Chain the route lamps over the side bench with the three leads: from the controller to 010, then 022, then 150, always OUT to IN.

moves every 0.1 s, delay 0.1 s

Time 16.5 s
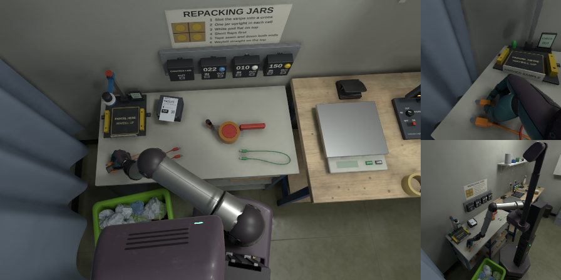C572 R377831331438577485478501598001t515535624i516557625m507545563r490542556l478542551e453714301

R505456500493507502500
R507447501491509503500e514451503
R509438501489511504500e520445505
R512431502487513505500
R514426502485514507500
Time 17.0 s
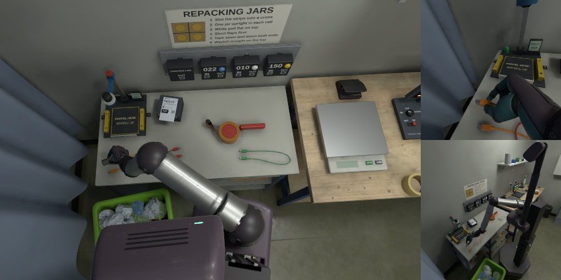C572 R378813331434573485489510599001t515535624i516557625m507545563r490542556l478542551e457698302

R515422503484515508500
R516421503484516509500
R516420503484516510500t505528487r500501500
R515421502485515511500
R515422502486514511500
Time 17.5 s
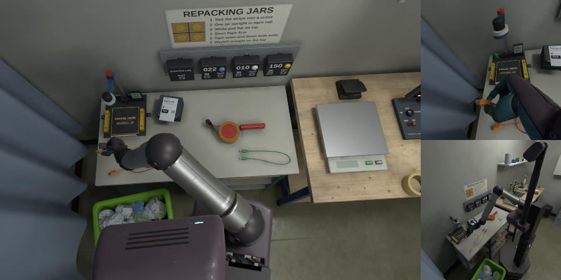C572 R383783333423562486506530595001t515535624i516557625m507545563r490543556l478542551e469674300

R513423501487513512500
R512424500488512512500
R512425499489511513500
R512426498490510513500
R514427498491510514500
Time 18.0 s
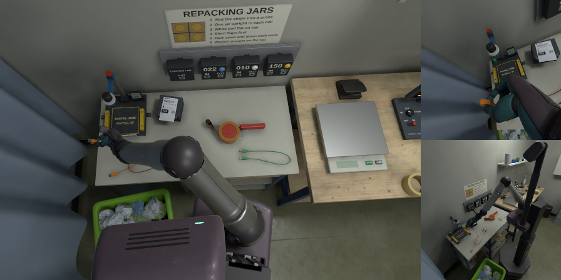C572 R388751334411545491516548586000t516535624i516557625m507545563r490543556l478542551e486652289

R516428498492510514500
R519429498493510514500
R521432498494509513500
R523438498494508512500
R523446499495507510500
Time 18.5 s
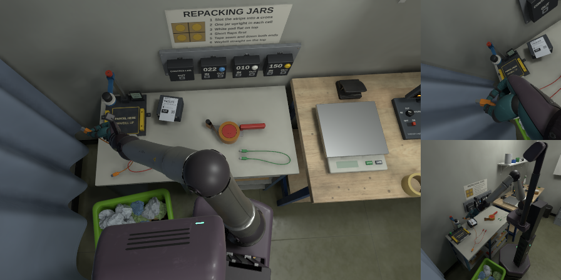C572 R393726334405530499517558579000t516535624i516557626m507545563r490543556l478542551e498642279

R522456499495506507500e515487454
R521465500496505505500e506492452
R519470499496504504500
R520472500496504503500
R525469502496504503500
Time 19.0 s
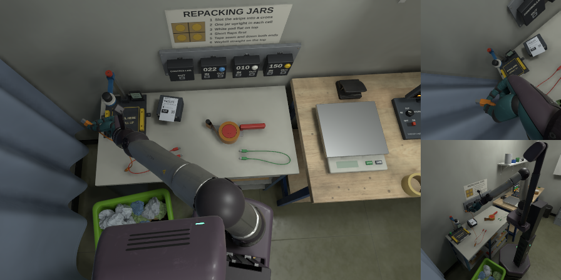C572 R401711334402522504517564575000t516536624i516557626m507545563r490543556l478542551e504637262

R532468503495505503500
R539467503494506504500e539492486
R543470503494506504500e547492495
R539478503495505503500e544494501
R530486503496504502500e535497503
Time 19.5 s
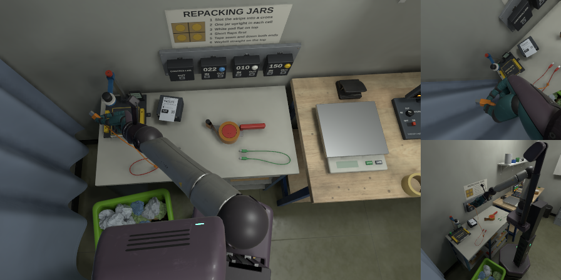C572 R413699335402518509519570569000t516536624i516557626m507545563r490543556l478542551e515635254

R522491502497503501500
R518494502
R518494502498502501500
R518495501
R519495501498502501500e517500499
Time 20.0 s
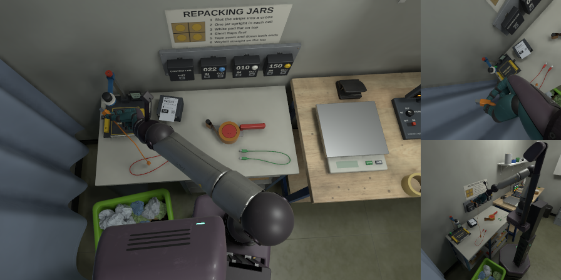C572 R421696336402517512520573565000t516536624i516557626m507545563r490543556l478542551e527634255

R528494501497502500500e521501493
R541493503495504501500e529502486
R555494504494504501500e535504480
R563496504493505501500e536505475
R563500503494504501500e530506474
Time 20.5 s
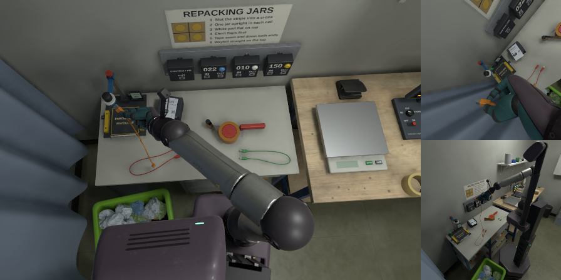C572 R434694337402516515522577561000t516536624i516557626m507545563r490543556l478542551e536634253

R558503503494504502500e523506474
R549504503495504502500e515505477
R538503503496503501500e509504481
R525502502e504502487
hold
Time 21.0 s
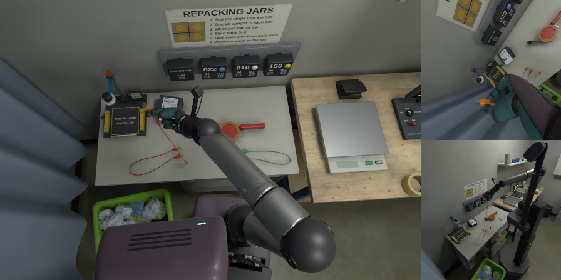C572 R454695338403516519523581554000t516536624i516557626m507545563r490543556l478542551e545637244

hold
hold
hold
hold
hold
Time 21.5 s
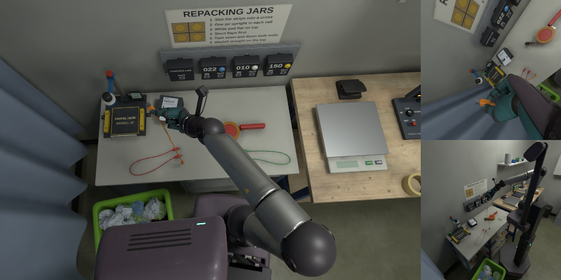C572 R456695339403516519524581553000t516536624i516557626m507545563r490543556l478542551e545637242

hold
R501500500
hold
hold
hold
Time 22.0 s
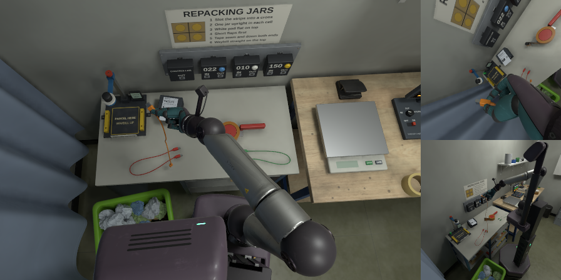C572 R456696339403516519524581553000t516536624i516557626m507545563r490543556l478542551e545637242

hold
hold
hold
hold
hold
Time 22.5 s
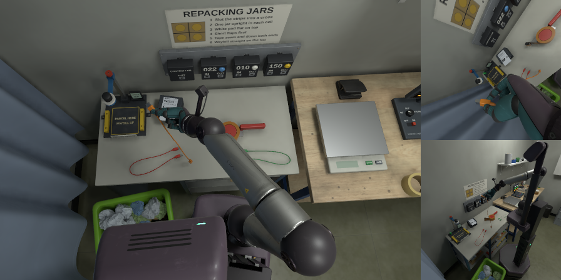C572 R456696339403516519524581553000t516536624i516557626m507545563r490543556l478542551e545637242

hold
hold
Rt505527488
hold
hold
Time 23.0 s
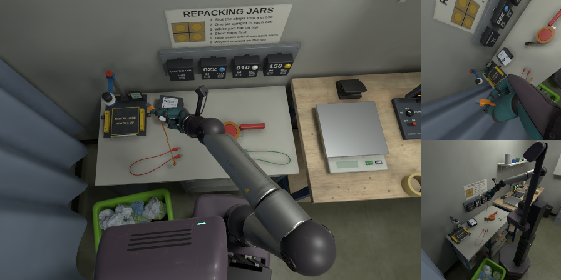C572 R456696339403516519524581553000t516536624i516557626m507545563r490543556l478542551e545637242

hold
hold
hold
hold
hold
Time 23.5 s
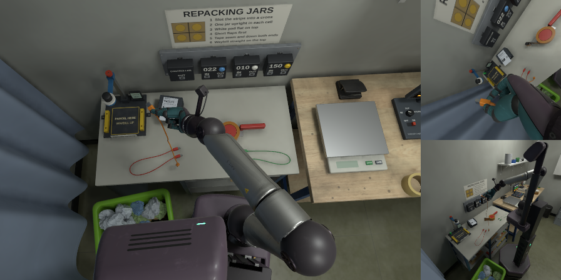C572 R456696339403516519524581553000t517536624i516557626m507545563r490543556l478542551e545637242

hold
hold
hold
hold
hold
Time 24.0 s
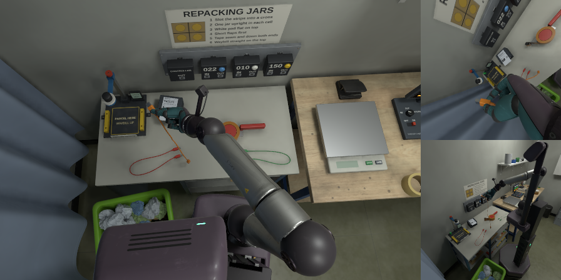C572 R456696339403516519524581553000t517536624i516557626m507545563r490543556l478542551e545637242

hold
hold
hold
hold
hold
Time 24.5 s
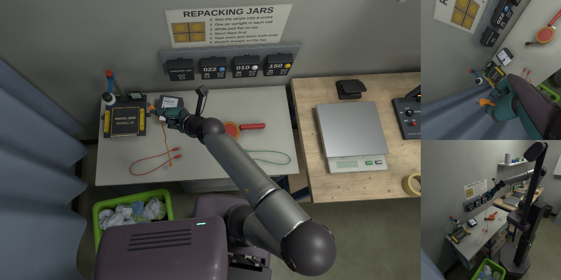C572 R456696339403516519524581553000t517536624i516557626m507545563r490543556l478542551e545637242

hold
Rt503527488i506471485
hold
hold
hold
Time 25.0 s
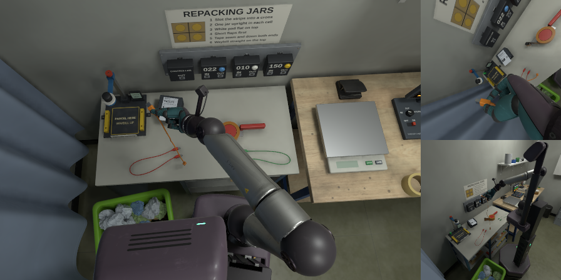C572 R456696339403516519524581553000t516536624i516557625m507545563r490543556l478542551e545637242

hold
hold
hold
hold
hold
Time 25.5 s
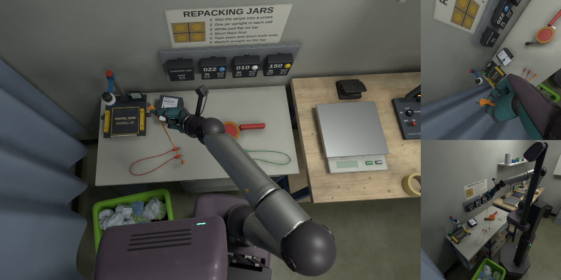C572 R456696339403516519524581553000t516536624i516557625m507545563r490543556l478542551e545637242

hold
hold
hold
hold
hold
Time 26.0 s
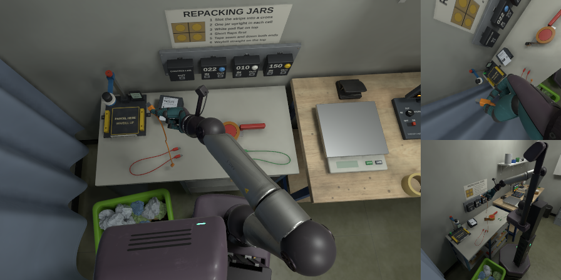C572 R456696339403516519524581553000t516536624i516557625m507545563r490543556l478542551e545637242

hold
hold
hold
Rt502527489i506470485
hold
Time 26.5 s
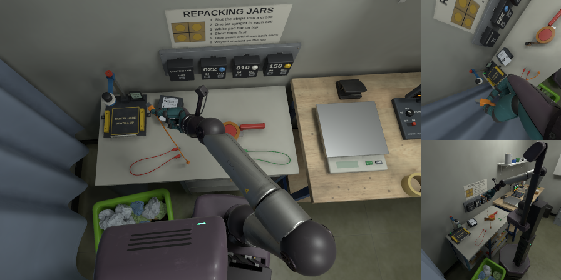C572 R456696339403516519524581553000t516535624i516557625m507545563r490543556l478542551e545637242

hold
hold
hold
hold
hold
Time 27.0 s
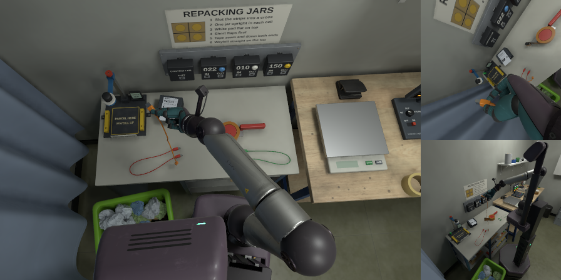C572 R456696339403516519524581553001t516535624i516556625m507545563r490543556l478542551e545637242

hold
hold
hold
hold
hold
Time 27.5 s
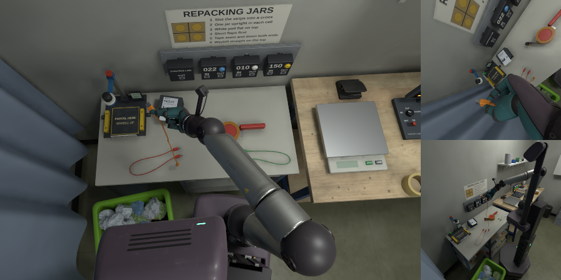C572 R456696339403516519524581553001t516535624i516556625m507545563r490543556l478542551e545637242

hold
hold
hold
hold
hold
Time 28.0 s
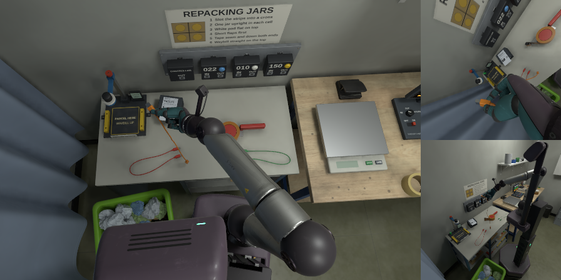C572 R456696339403516519524581553001t516535624i516556625m507545563r490543556l478542551e545637242

hold
hold
hold
hold
hold
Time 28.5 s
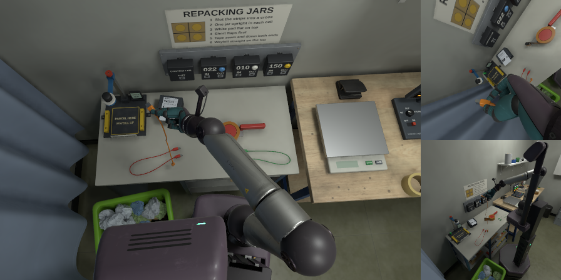C572 R456696339403516519524581553001t516535624i516556625m507545563r490543556l478542551e545637242

hold
hold
hold
hold
hold
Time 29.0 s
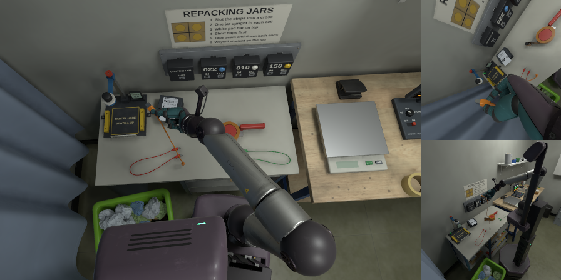C572 R456696339403516519524581553001t516535624i516556625m507545563r490543556l478542551e545637242

hold
hold
hold
hold
hold
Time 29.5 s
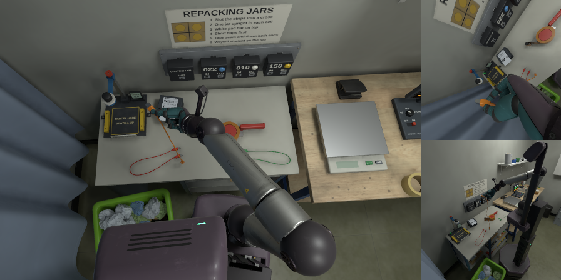C572 R456696339403516519524581553001t516535624i516556625m507545563r490543556l478542551e545637242

hold
hold
hold
hold
hold
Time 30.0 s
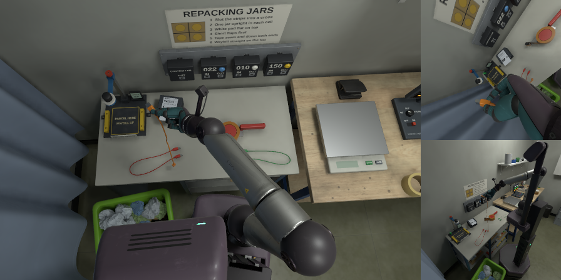C572 R456696339403516519524581553001t516535624i516556625m507545563r490543556l478542551e545637242

hold
hold
hold
R507502502499501501500
R514506505498502502500e496499498
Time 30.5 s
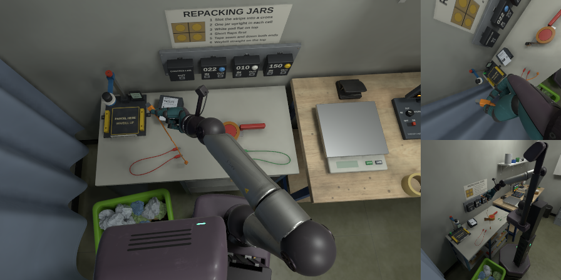C572 R456696339403516519524581553001t516535624i516556625m507545563r490543556l478542551e545637242

R526513511496504503500t503528487i505472485
R536519516495505503500
R545525521493506504500
R550530525492507504500
R552536529490508505500
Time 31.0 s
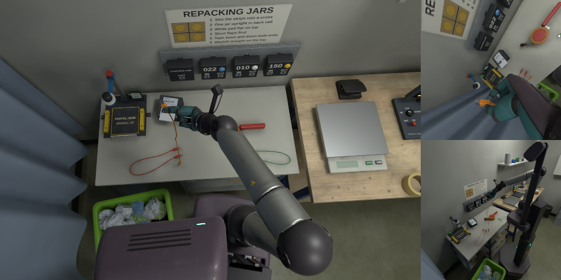C572 R467702344404514523523585547000t515535624i517556626m507545563r490543556l478542551e544636243

R553540532489509505500
R553544535489510506500
R553545537490511506500
R553547538490511506500
R553547538490511506500
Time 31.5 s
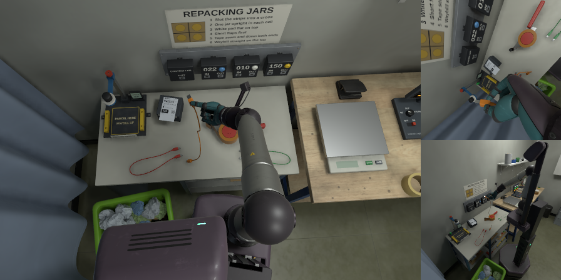C572 R487718357406511533521593531000t515535624i517556626m507545563r490543556l478542551e527634256

R553548537490510506500t505528488i505471485
R554549535489510506500
R555550534489510506500
R555550533489510506500
R553552532489510506500
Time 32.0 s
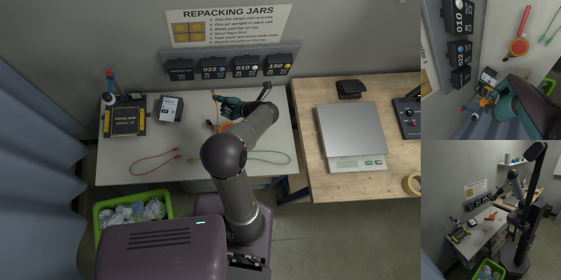C572 R507736372410509544517597515001t516535624i516556625m507545563r490543556l478542551e507643289

R551553531489510506500
R547554531489510506500e517552567
R544555531490510506500e520553561
R538555532491508505500
R533554532493507504500
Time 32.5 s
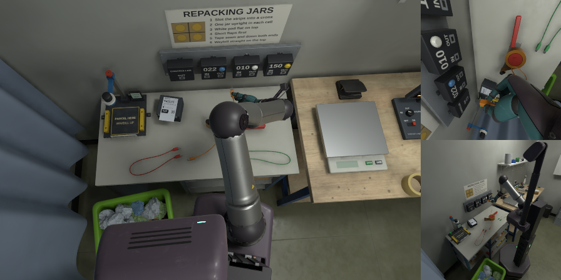C572 R525756385416509553510599499001t516535624i516556625m507545563r490543556l478542551e511661316

R526551534494506503500
R521548536495505503500
R514542538496505502500
R510535539496504502500
R505526537
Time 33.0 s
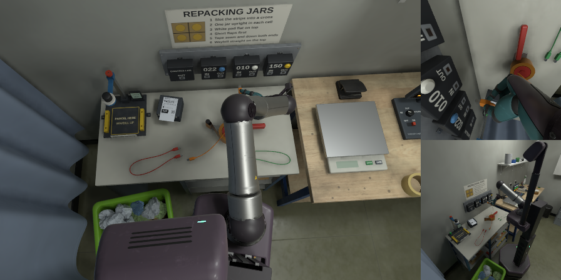C572 R535775399419510558506599491001t516535624i516556625m507545563r490543556l478542551e519680332

R502518533498502501500
R501511526
R500506518
R500503510500501500500
hold
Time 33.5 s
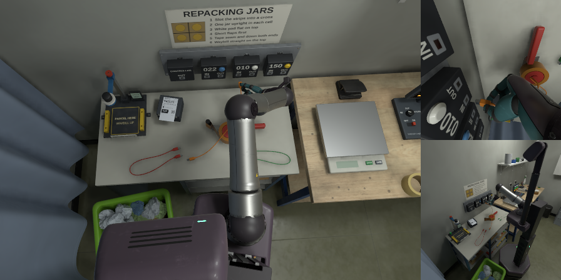C572 R535782410420510560504599489001t516535624i516556625m507545563r490543556l478542551e522690337

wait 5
R500499498
hold
hold
hold
R500499500500500501500
R500499502500499501500
R499500506501499502500
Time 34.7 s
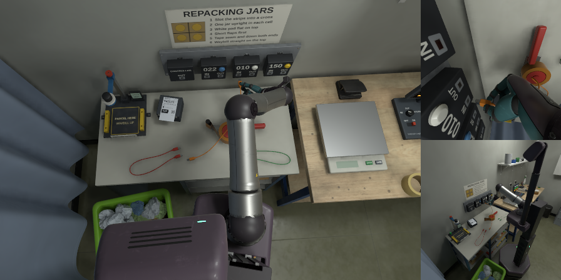C572 R535782411421510560504599489001t516535624i516556625m507545563r490543556l478542551e522691337

R499500509501498503500
R499500512
R499500513501499503500
R498500512500500502500
R498499511499500501500
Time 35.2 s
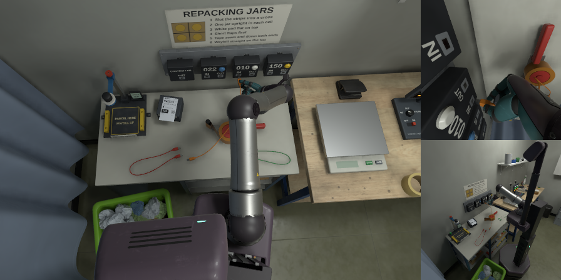C572 R535782415419507559501599489001t516535624i516556625m507545563r490543556l478542551e524693338

R498497511497501500500
R499497510495502500500
R499497509495502500500
R498497508496502500500
hold
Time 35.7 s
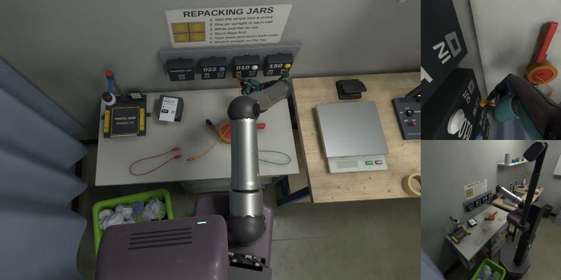C572 R534782418420509559500599485001t515535624i516556625m507545563r490543556l478542551e525695339

hold
hold
hold
hold
R498498502t503516495i503483494
